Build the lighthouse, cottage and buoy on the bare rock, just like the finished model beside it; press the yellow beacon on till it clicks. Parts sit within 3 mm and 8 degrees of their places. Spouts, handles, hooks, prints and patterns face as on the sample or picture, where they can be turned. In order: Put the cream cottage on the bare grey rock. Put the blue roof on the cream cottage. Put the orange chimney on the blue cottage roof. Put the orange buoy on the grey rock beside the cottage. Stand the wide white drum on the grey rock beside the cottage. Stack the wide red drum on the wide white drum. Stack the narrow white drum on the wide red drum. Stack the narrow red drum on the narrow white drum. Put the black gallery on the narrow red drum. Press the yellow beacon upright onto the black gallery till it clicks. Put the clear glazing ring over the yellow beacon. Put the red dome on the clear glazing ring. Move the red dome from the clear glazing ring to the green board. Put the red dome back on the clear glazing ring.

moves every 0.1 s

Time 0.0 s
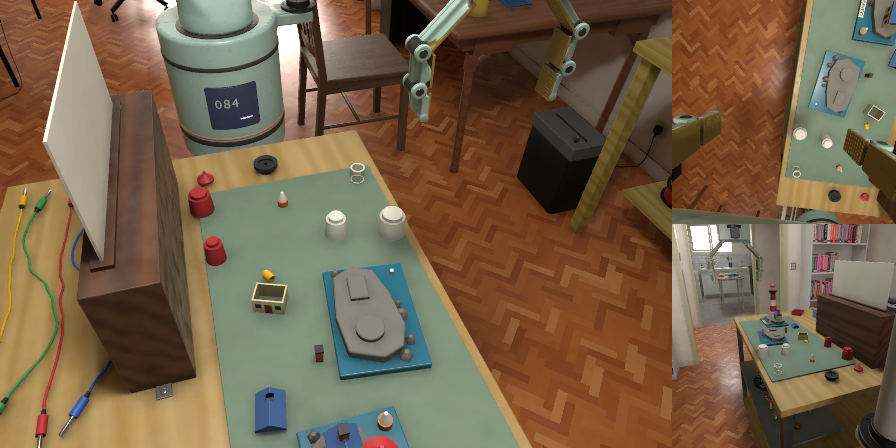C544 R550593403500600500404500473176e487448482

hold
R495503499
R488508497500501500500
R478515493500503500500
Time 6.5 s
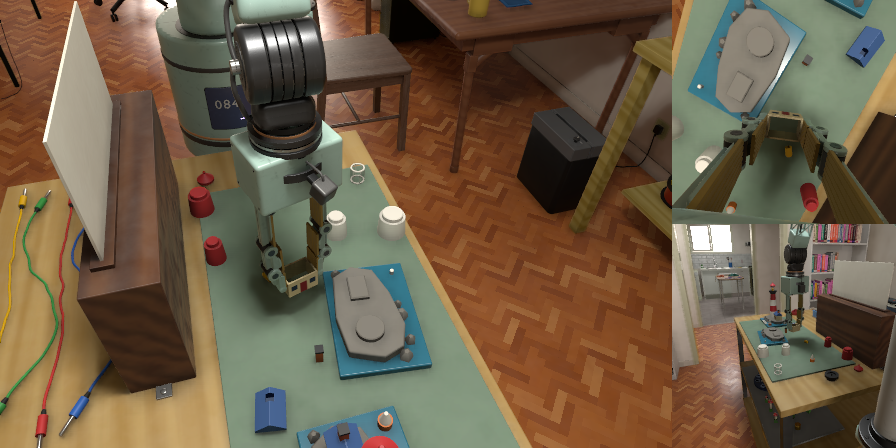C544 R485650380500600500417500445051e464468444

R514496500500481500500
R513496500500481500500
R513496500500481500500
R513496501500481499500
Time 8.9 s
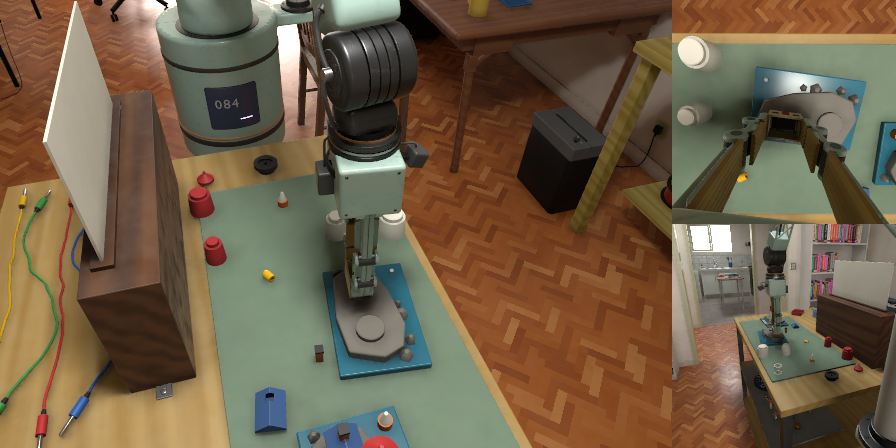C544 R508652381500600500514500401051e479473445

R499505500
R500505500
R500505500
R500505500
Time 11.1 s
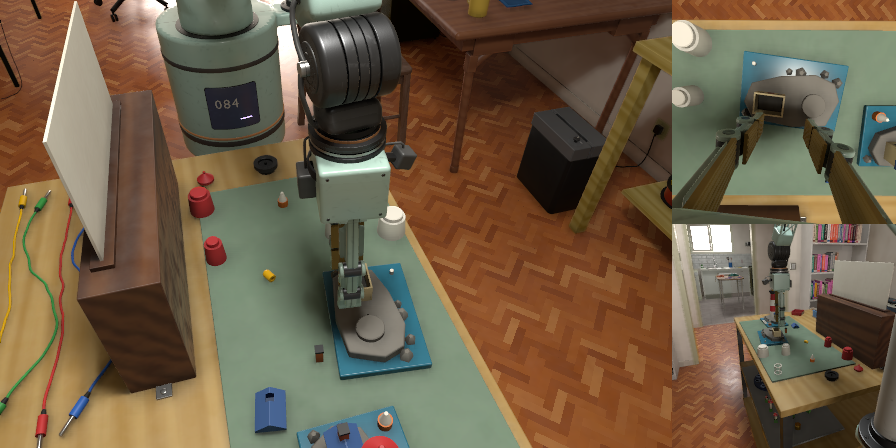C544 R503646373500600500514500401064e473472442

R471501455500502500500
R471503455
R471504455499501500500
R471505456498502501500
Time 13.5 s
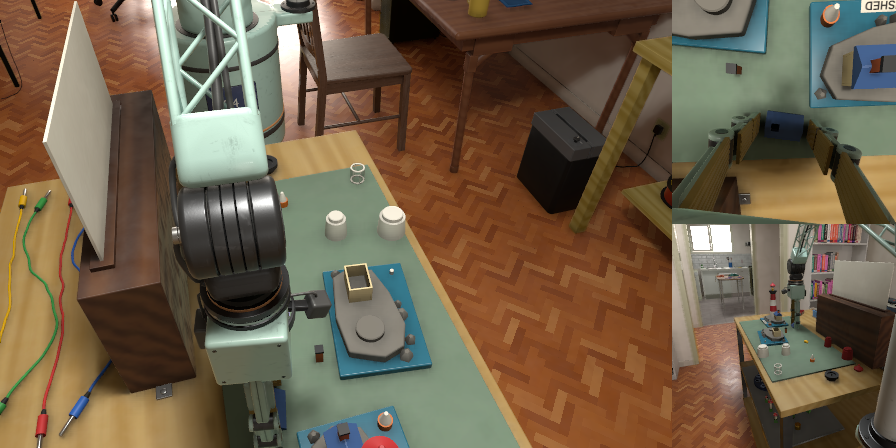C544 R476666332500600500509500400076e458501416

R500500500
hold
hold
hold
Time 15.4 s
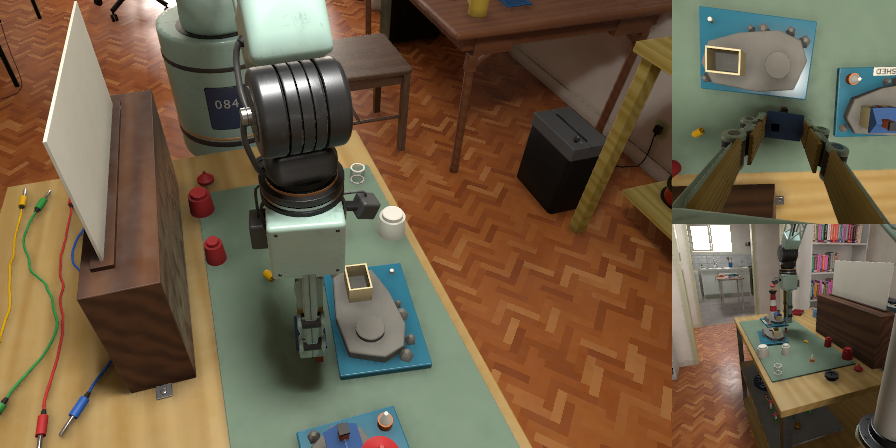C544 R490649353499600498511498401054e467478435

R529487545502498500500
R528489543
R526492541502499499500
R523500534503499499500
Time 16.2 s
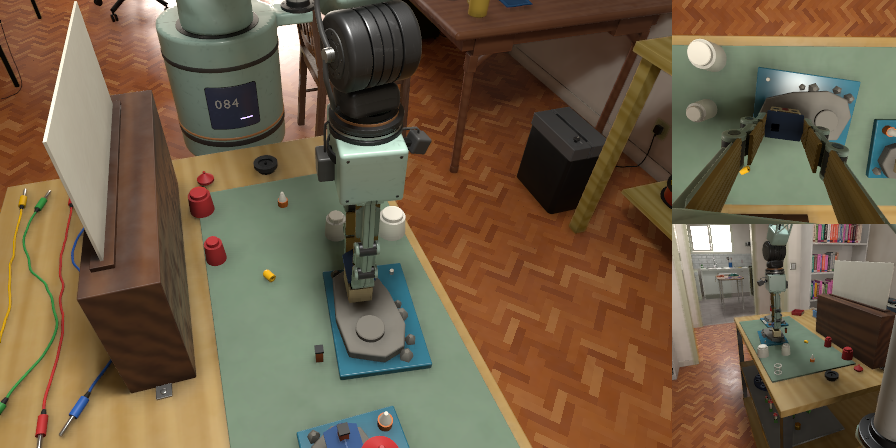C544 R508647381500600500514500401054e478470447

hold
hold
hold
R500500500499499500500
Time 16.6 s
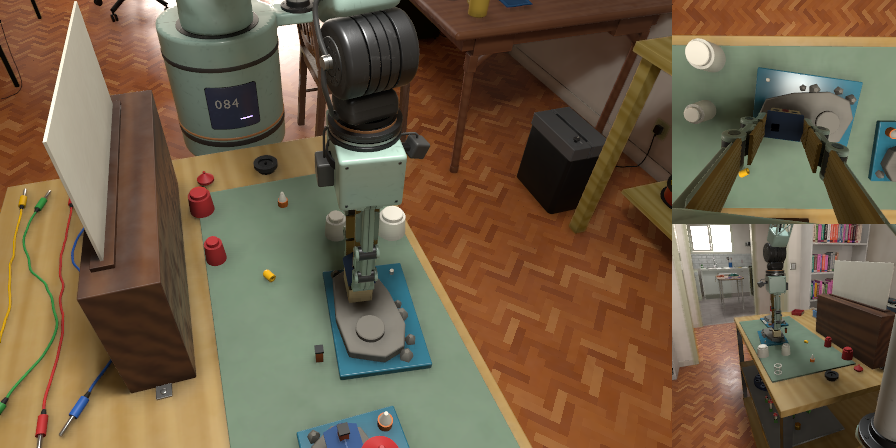C544 R508648381500600500514500401054e478470446

R500502500
R500504500499499501500
R500506500
R500505500
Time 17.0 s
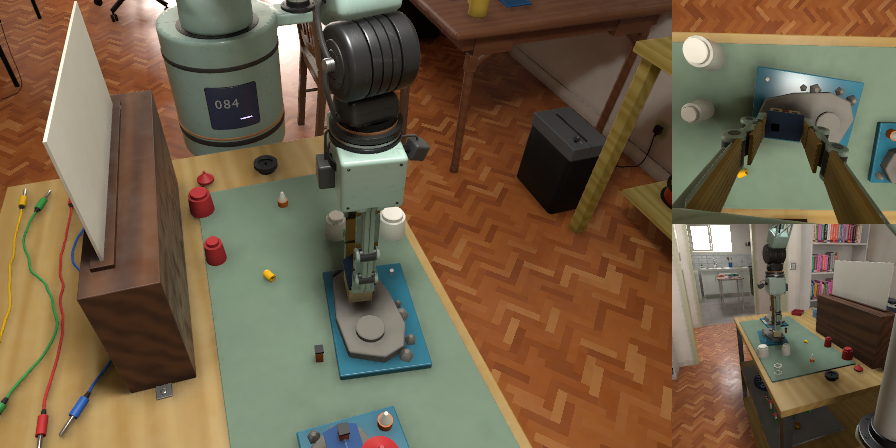C544 R508650381499600499515500401054e479471446

R500505499
R500504500
R500503500
hold
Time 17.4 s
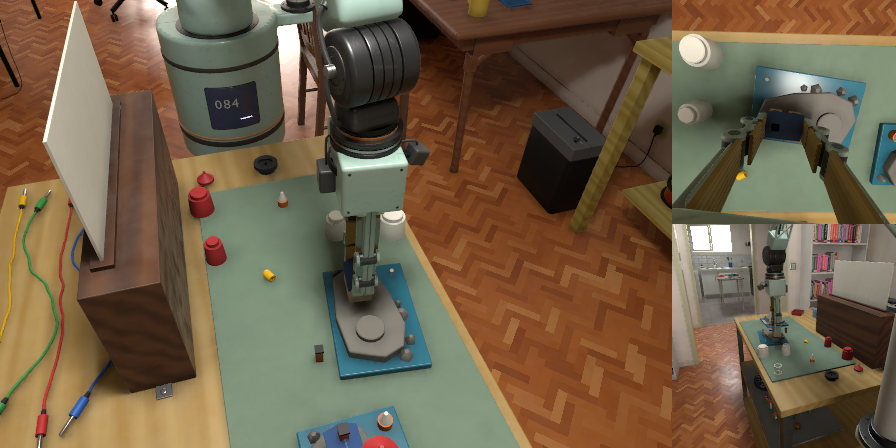C544 R508651381499600499515499401054e479472445

hold
R500501500500500500512
hold
hold
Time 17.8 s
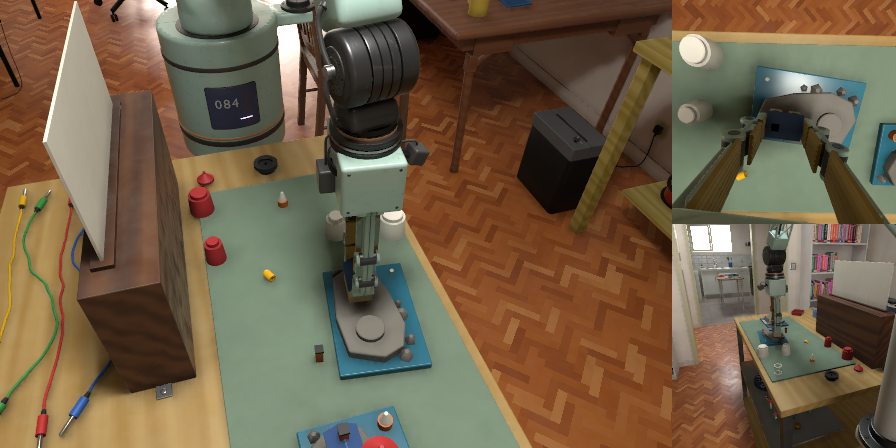C544 R508652381499600500515500401060e479472445

hold
hold
hold
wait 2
R500490499
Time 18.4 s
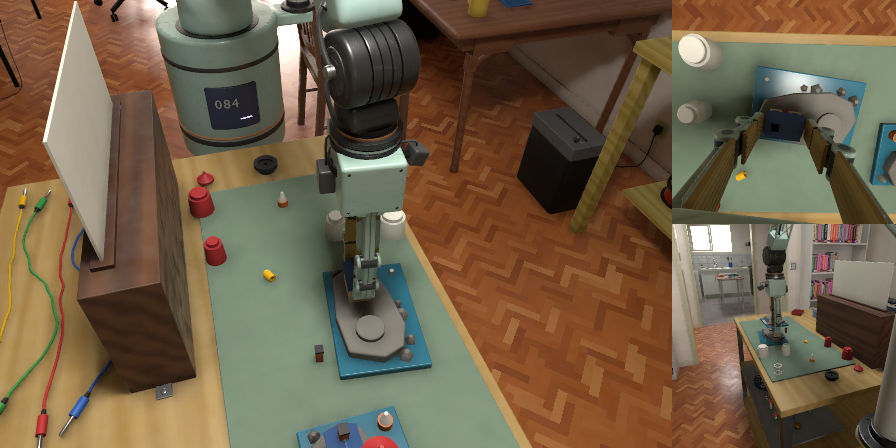C544 R508652381499600499516500401067e479472445

R498479497
R492472486
R485475473501501500466
R479485461
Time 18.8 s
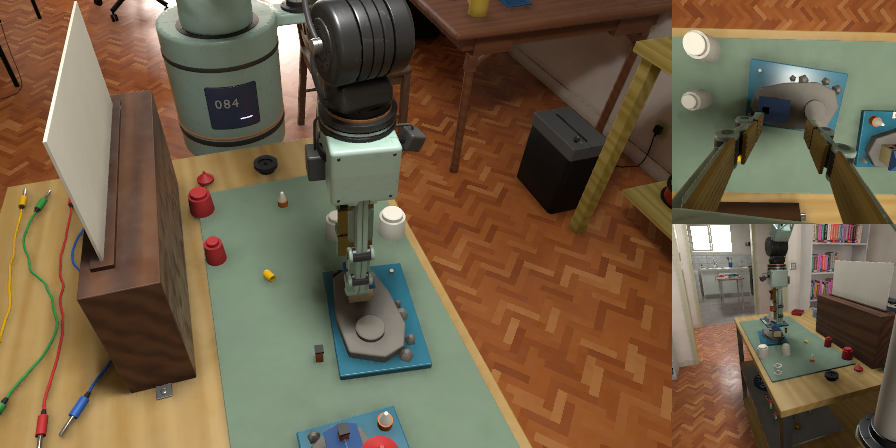C544 R505642375499600499515499401067e475468447

R475495456
R475509456500502500500
R478518460
R484526471
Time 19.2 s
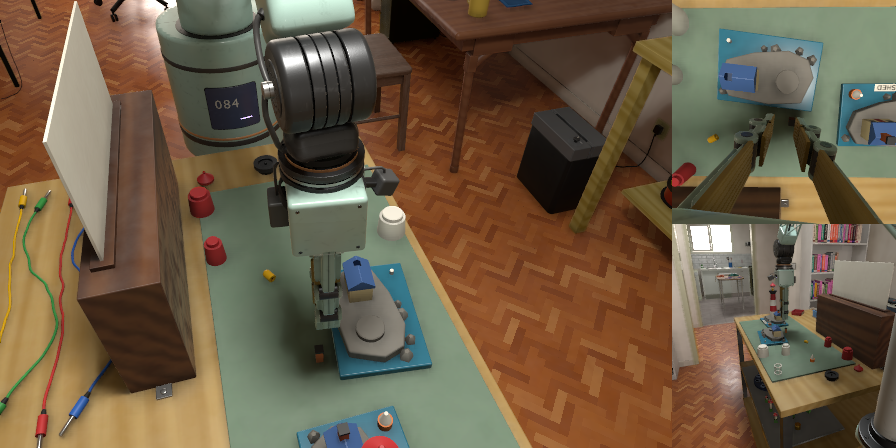C544 R495645356500600501513501401033e469477437

R491528484498501500500
R496525493
R498519498
R500510500
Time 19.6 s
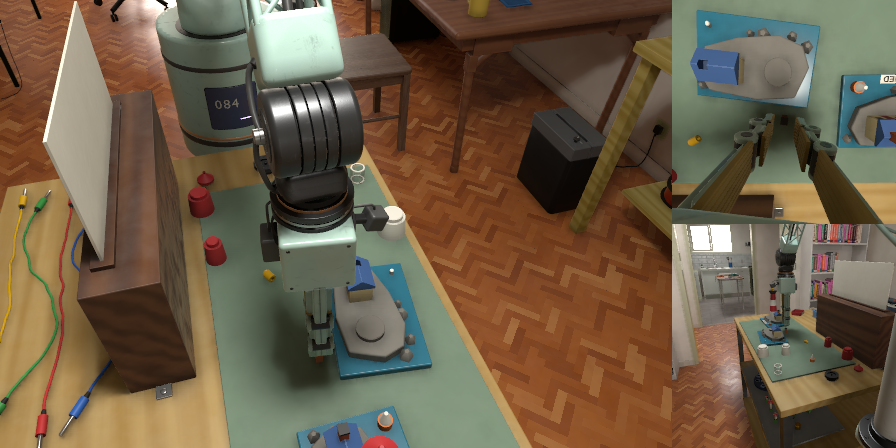C544 R493654354500600501512501401033e468484431

R500503500
hold
hold
R500510500
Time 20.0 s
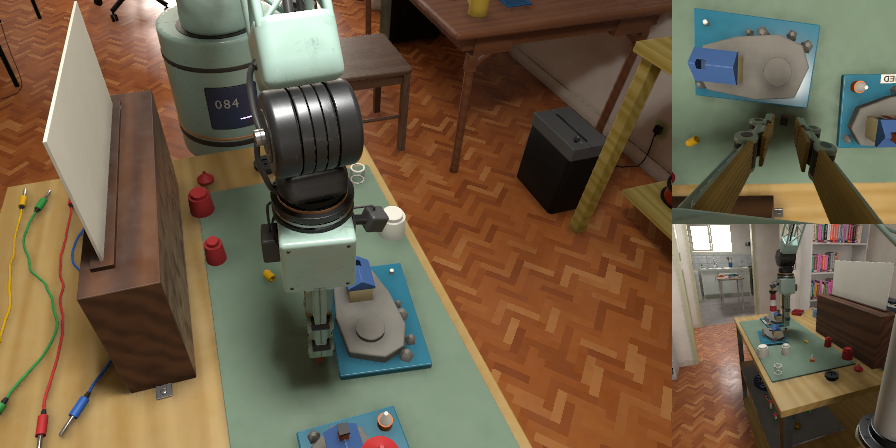C544 R493654353500600500512500401033e468484431

R500518500
R500522499
R500516499
R500508499
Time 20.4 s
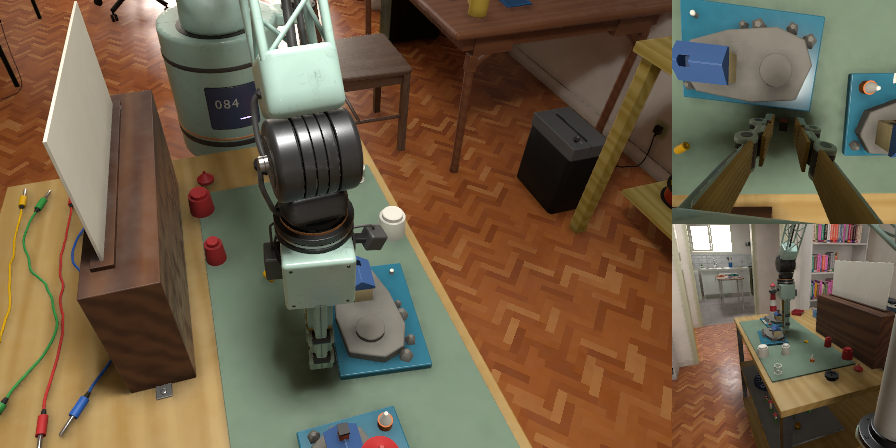C544 R493662353500600500512500401033e469488428

hold
hold
R500500501500500500477
hold
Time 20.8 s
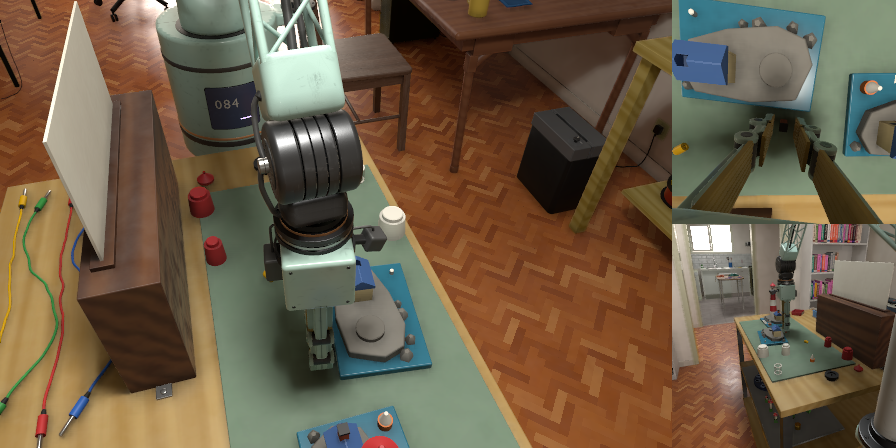C544 R493662353500600500512500401030e469489427

R500500500
hold
hold
hold
R500500500500500500497
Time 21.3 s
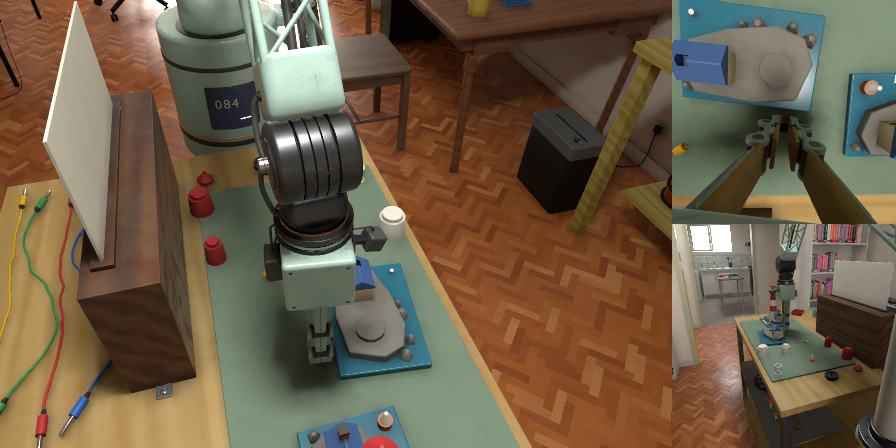C544 R493662353500600500512500401012e469489427

hold
hold
R500491500
R500481501
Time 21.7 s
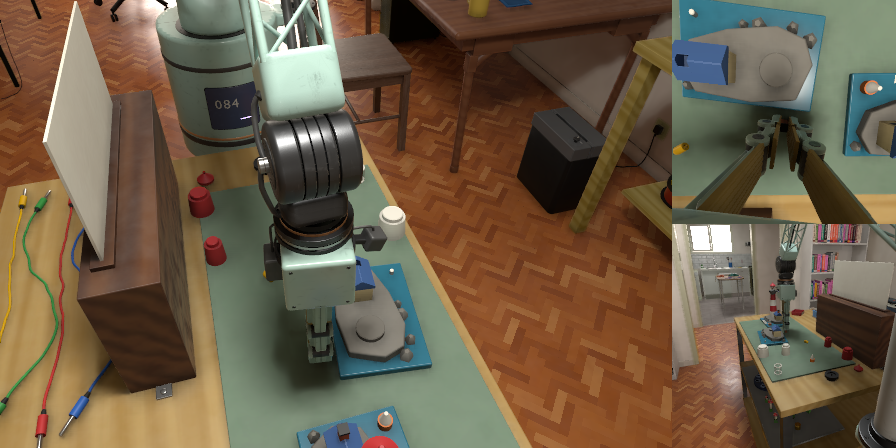C544 R493661353500600500512500401011e469488428

R502469506
R506463512500499500500
R511462522
R514465529501499500500
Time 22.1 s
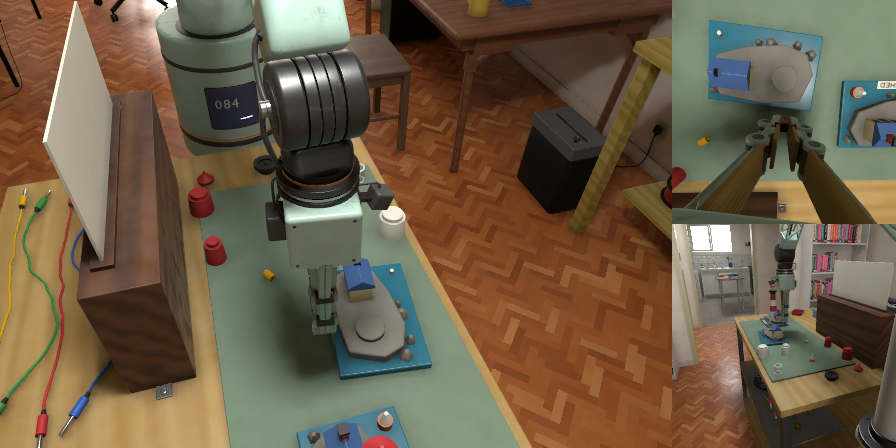C544 R495647358500600499513499401011e469477436

R517472535501499500500
R519477539
R520483540502499500500
R519489537
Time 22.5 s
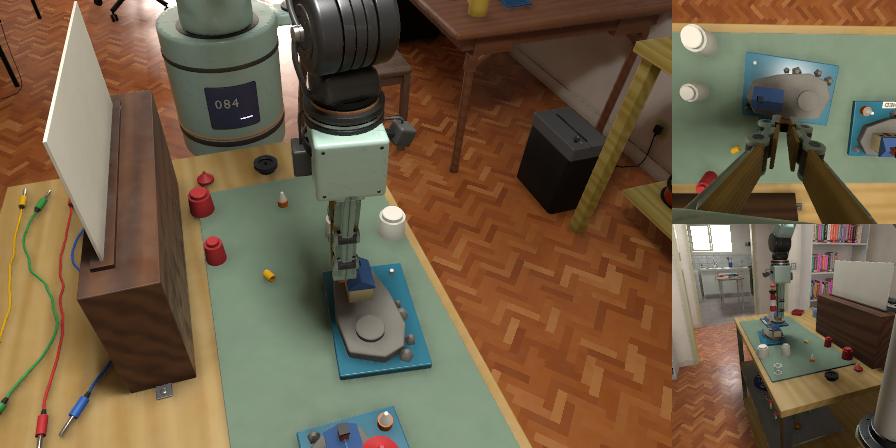C544 R503637374500600498514498401011e472465449

R515498531502499500500
R511506524
R506511513
R503513505
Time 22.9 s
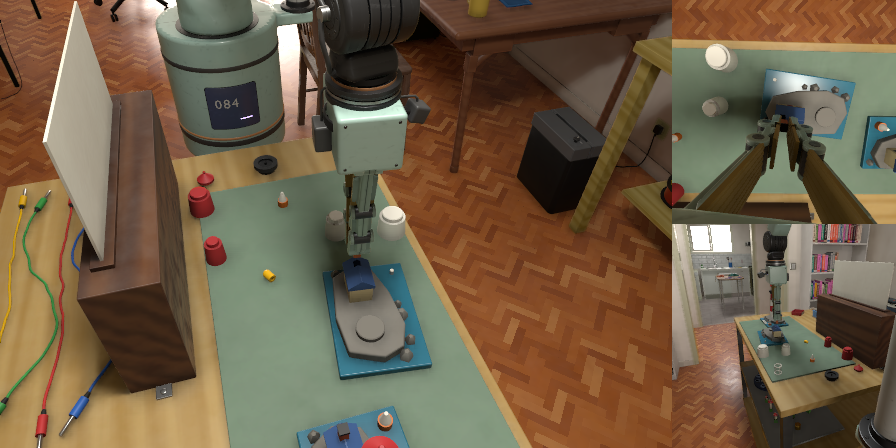C544 R508638384500600499515499401011e476463454

R501509501
R500503500
hold
hold
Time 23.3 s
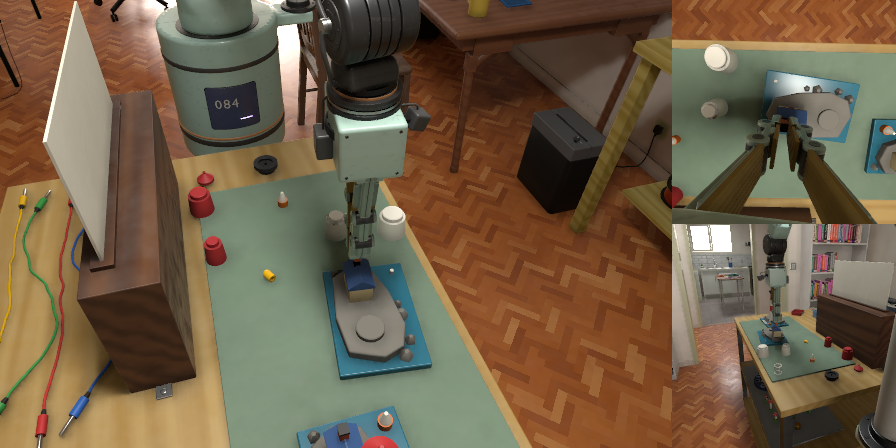C544 R508640384500600500515500401011e476464452

hold
R500502500
R500504500
R500506500
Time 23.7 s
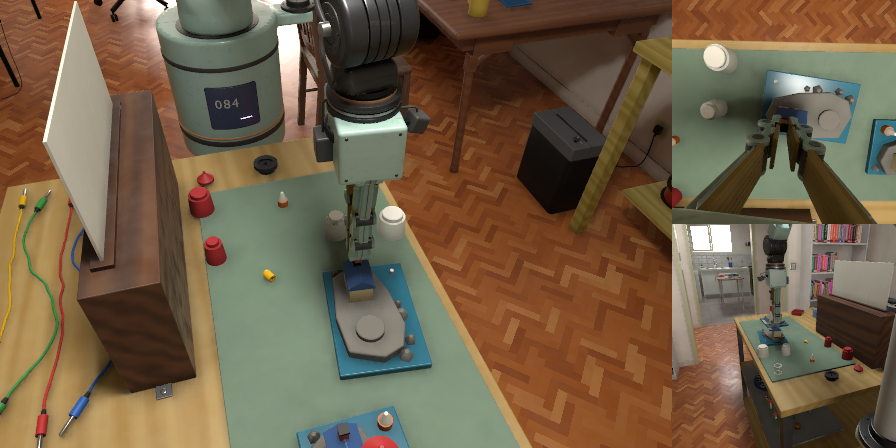C544 R508641384500600500515500401011e476465452

R500505500
R500505500
R500505500
R500506500
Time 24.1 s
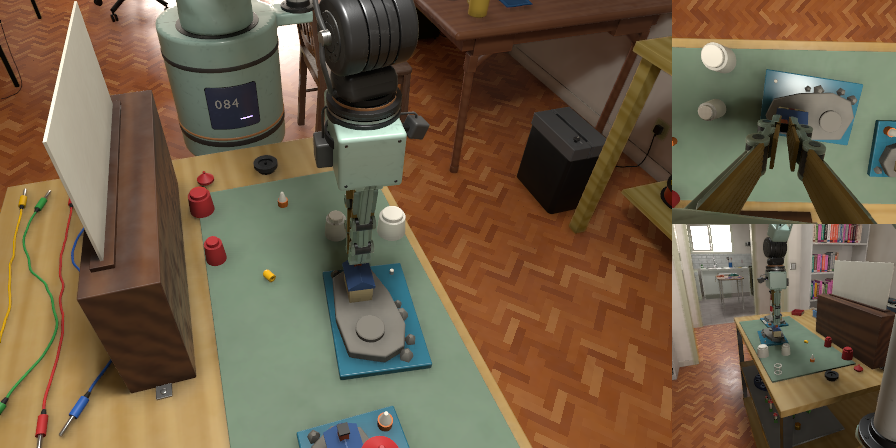C544 R508643384500600500515500401011e477466451

R500505500
R500505500
R500504500
R500503500
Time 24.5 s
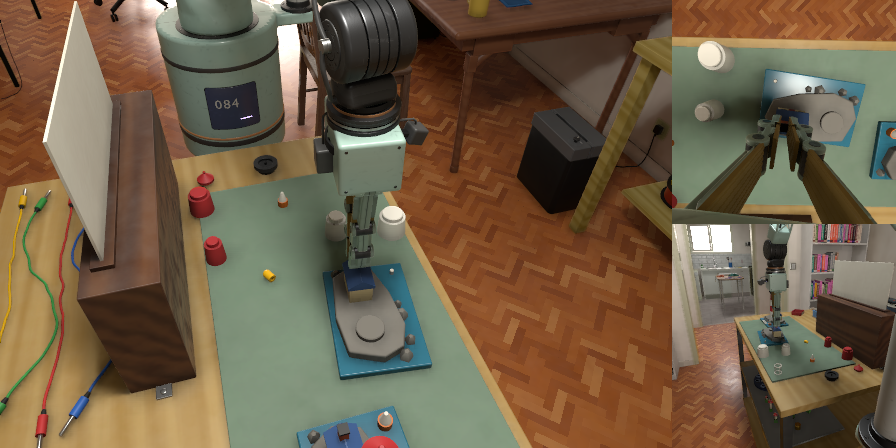C544 R508645384500600500515500401011e477467449

hold
hold
R500501500500499500512
hold
hold
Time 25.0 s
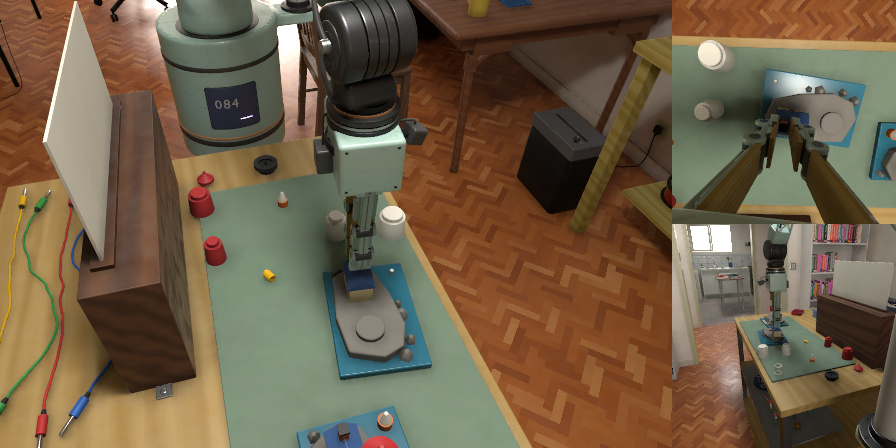C544 R508646384500600500516500401024e477467449

hold
hold
hold
R498489503
R496480508
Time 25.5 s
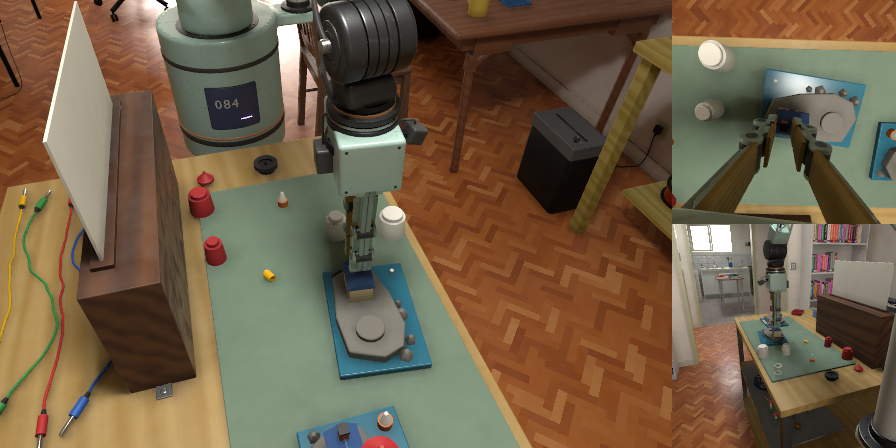C544 R508646384500600500516500401024e477467450

R488479523499499501500
R481488537499498503517
R476496547499498505500
R474502550499498506500
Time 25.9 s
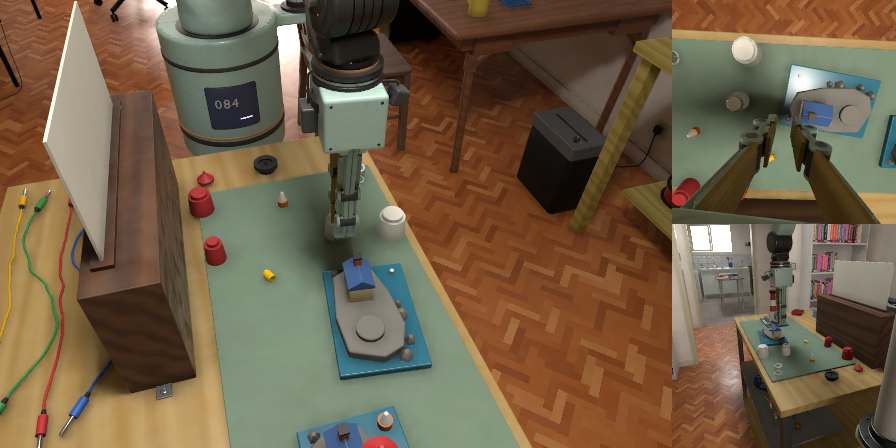C544 R502638395498600498518498402024e474457461

R474507551500497507500
R473508551500497507500
R474508550501497507500
R473509550501497507500
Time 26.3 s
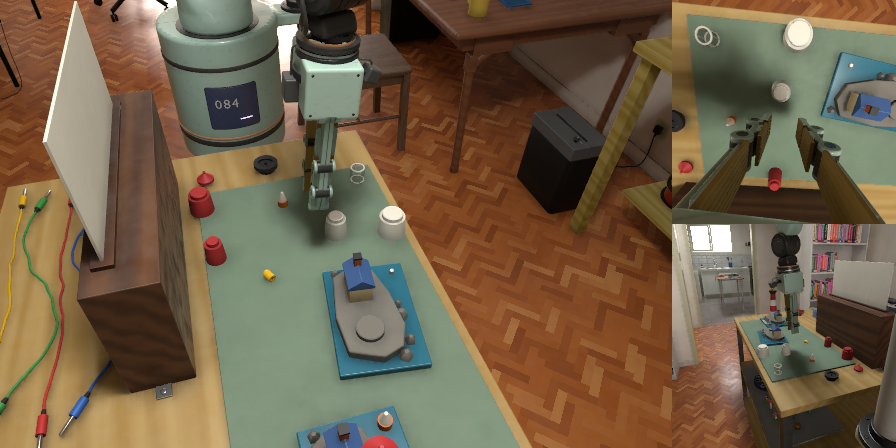C544 R489641419490599495522497403041e474451469

R474511549501497507500
R476513546501497507500
R479516538501498506500
R484519529501499504500
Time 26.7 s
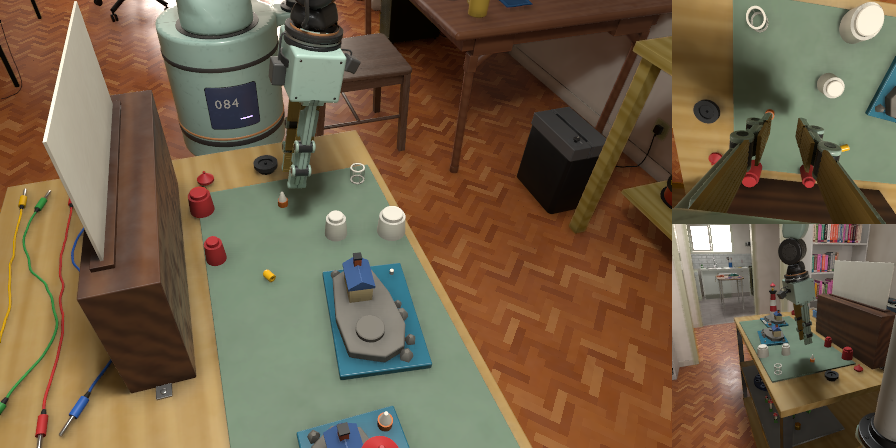C544 R479647438482598493527498404041e478450472

R489519517
R494517507
R498511502
R499504501501500501500
